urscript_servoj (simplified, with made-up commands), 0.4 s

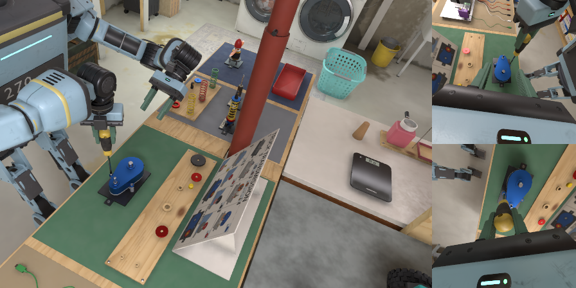R joints 113 21 -94 108 -81 88 -36, 390 -44 218, 1 -2 -100, 85 53 0, 32. L joints 69 31 -36 96 -78 89 -45, 467 89 269, -13 -78 -61, -99 16 -1, 55. Torso joints 499. Base. Camera 841 -521 884, -17 68 -71, 91 39 16
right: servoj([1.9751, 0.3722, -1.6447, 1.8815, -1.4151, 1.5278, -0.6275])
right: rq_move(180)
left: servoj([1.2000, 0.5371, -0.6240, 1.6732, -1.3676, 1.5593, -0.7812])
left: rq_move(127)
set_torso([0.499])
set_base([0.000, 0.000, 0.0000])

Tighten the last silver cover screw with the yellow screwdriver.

right: servoj([2.0206, 0.3702, -1.6946, 1.8865, -1.3812, 1.4853, 0.2578])
right: rq_move(254)
left: servoj([1.2041, 0.5372, -0.6227, 1.6747, -1.3670, 1.5604, -0.7789])
set_torso([0.498])
set_base([0.000, 0.000, -0.0006])
